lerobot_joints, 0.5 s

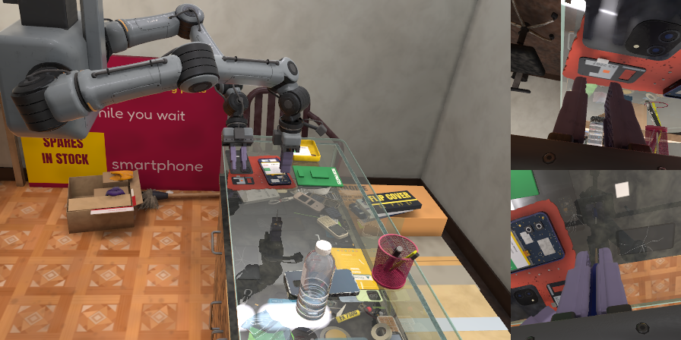R joints 108 -4 -130 50 -69 40 -36, 633 -64 1062, 0 -1 -100, 2 -100 1, 9. L joints 103 36 -125 103 -19 16 78, 506 31 1001, 6 -68 -73, 100 10 0, 21. Torso joints 459. Base. Camera 387 -1226 1723, 12 86 -50, 99 -8 9
{"right_j1.pos": 108.2, "right_j2.pos": -4.1, "right_j3.pos": -130.1, "right_j4.pos": 49.5, "right_j5.pos": -68.9, "right_j6.pos": 39.8, "right_j7.pos": -36.5, "right_grip.pos": 10, "left_j1.pos": 102.7, "left_j2.pos": 36.1, "left_j3.pos": -125.4, "left_j4.pos": 103.4, "left_j5.pos": -18.6, "left_j6.pos": 16.1, "left_j7.pos": 78.2, "left_grip.pos": 22, "t1.pos": 459.5, "forward.pos": 0.0, "left.pos": 0.0, "turn_left.pos": 0.0}

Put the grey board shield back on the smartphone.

{"right_j1.pos": 108.2, "right_j2.pos": -4.1, "right_j3.pos": -130.1, "right_j4.pos": 49.6, "right_j5.pos": -68.9, "right_j6.pos": 39.8, "right_j7.pos": -36.4, "right_grip.pos": 0, "left_j1.pos": 100.2, "left_j2.pos": 35.4, "left_j3.pos": -125.9, "left_j4.pos": 101.4, "left_j5.pos": -17.6, "left_j6.pos": 16.1, "left_j7.pos": 76.1, "left_grip.pos": 22, "t1.pos": 459.5, "forward.pos": -0.1, "left.pos": 0.1, "turn_left.pos": 0.0}
